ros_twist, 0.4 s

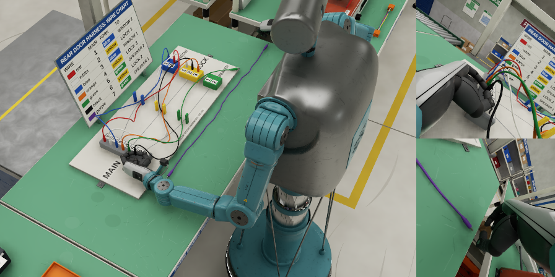R 381 -582 33, 4 -36 -93, 100 1 4, 6, tips 17 32 106, 18 62 108, 7 44 74. L 519 234 53, 53 -82 -21, -84 -54 -2, 1, tips 18 -35 106, 19 -56 109, 6 -45 63. Base. Camera -252 1070 1443, 32 -56 -77, -87 -49 -1

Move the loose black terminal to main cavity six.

right_twist: {linear: {x: 0.000, y: 0.000, z: 0.000}, angular: {x: 0.00, y: 0.00, z: 0.00}}
right_gripper: {position: 0.006}
right_thumb: {thumb_x: 0.000, thumb_y: 0.000, thumb_z: 0.000}
right_index: {index_x: 0.000, index_y: 0.000, index_z: 0.000}
right_middle: {middle_x: 0.000, middle_y: 0.000, middle_z: 0.000}
left_twist: {linear: {x: 0.003, y: -0.004, z: 0.033}, angular: {x: 0.25, y: 0.18, z: 0.00}}
left_gripper: {position: 0.007}
left_thumb: {thumb_x: 0.001, thumb_y: 0.009, thumb_z: 0.003}
left_index: {index_x: 0.000, index_y: -0.007, index_z: -0.001}
left_middle: {middle_x: 0.000, middle_y: 0.000, middle_z: 0.000}
cmd_vel: {linear: {x: 0.000, y: 0.000}, angular: {z: 0.000}}
